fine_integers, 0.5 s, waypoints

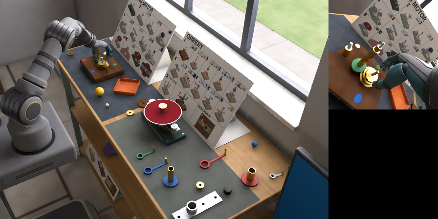R 487 387 86, 0 0 -100, 100 2 0, 40, tips 13 13 105, 20 66 106, 6 65 106. Base. Camera -1 -1002 1043, 38 64 -66, 86 -51 0
48668,38661,8576,21926,22475,11,4044,1306,1259,10483,1989,6582,10563,551,6544,10562,0,0,0

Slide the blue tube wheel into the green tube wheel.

47588,26984,14207,23151,21218,-50,3191,1259,1702,10396,1988,6306,10505,551,6277,10504,-4,18,0
